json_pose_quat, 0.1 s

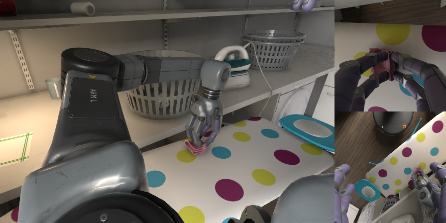R 450 -53 465, 0 0 -100, 0 100 0, 151, tips 22 -87 176, 22 87 176, -22 87 176, -22 -87 176. L 666 191 -4, -11 14 -98, 62 -77 -17, 4, tips 22 10 176, 22 -13 176, -22 -9 175, -22 15 177. Camera 15 187 464, 86 17 -47, 19 -98 -1
{"right": {"position": [0.450, -0.053, 0.465], "rotation": [0.000, 0.000, -1.000, 0.000], "gripper": 0.151, "thumb": [0.022, -0.087, 0.176], "index": [0.022, 0.087, 0.176], "middle": [-0.022, 0.087, 0.176], "ring": [-0.022, -0.087, 0.176]}, "left": {"position": [0.666, 0.191, -0.004], "rotation": [0.083, -0.939, -0.332, 0.029], "gripper": 0.004, "thumb": [0.022, 0.010, 0.176], "index": [0.022, -0.013, 0.176], "middle": [-0.022, -0.009, 0.175], "ring": [-0.022, 0.015, 0.177]}}

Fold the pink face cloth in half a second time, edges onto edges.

{"right": {"position": [0.449, -0.052, 0.465]}, "left": {"rotation": [0.061, -0.941, -0.333, 0.023], "gripper": 0.000, "thumb": [0.022, 0.003, 0.173], "index": [0.022, -0.003, 0.172], "middle": [-0.022, -0.001, 0.171], "ring": [-0.022, 0.005, 0.172]}}
